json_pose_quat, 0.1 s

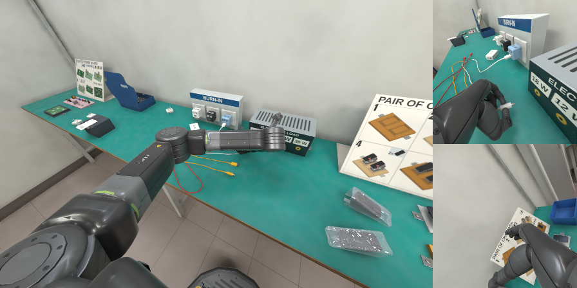R 538 -290 432, 86 45 -24, 41 -89 -19, 96, tips 15 -12 123, 21 106 124, 4 106 125, -13 107 122, -28 104 102. L 599 155 36, 42 -4 -91, -9 -100 0, 1, tips 18 -35 106, 19 -56 108, 6 -45 63, -10 -43 56, -22 -41 51. Base. Head 28 37. Camera 130 40 506, 63 38 -68, 47 -88 -6
{"right": {"position": [0.538, -0.290, 0.432], "rotation": [0.203, -0.779, -0.113, -0.582], "gripper": 0.096, "thumb": [0.015, -0.012, 0.123], "index": [0.021, 0.106, 0.124], "middle": [0.004, 0.106, 0.125], "ring": [-0.013, 0.107, 0.122], "little": [-0.028, 0.104, 0.102]}, "left": {"position": [0.599, 0.155, 0.036], "rotation": [0.011, 0.975, -0.042, 0.217], "gripper": 0.001, "thumb": [0.018, -0.035, 0.106], "index": [0.019, -0.056, 0.108], "middle": [0.006, -0.045, 0.063], "ring": [-0.010, -0.043, 0.056], "little": [-0.022, -0.041, 0.051]}, "base": [0.000, 0.000, 0.000], "head": [0.495, 0.641]}

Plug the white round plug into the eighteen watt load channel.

{"right": {"position": [0.538, -0.291, 0.431], "rotation": [0.203, -0.780, -0.113, -0.582]}, "left": {"position": [0.623, 0.151, 0.032], "rotation": [0.002, 0.976, -0.005, 0.217], "gripper": 0.000, "thumb": [0.018, -0.040, 0.103], "index": [0.020, -0.051, 0.105], "little": [-0.021, -0.040, 0.052]}}
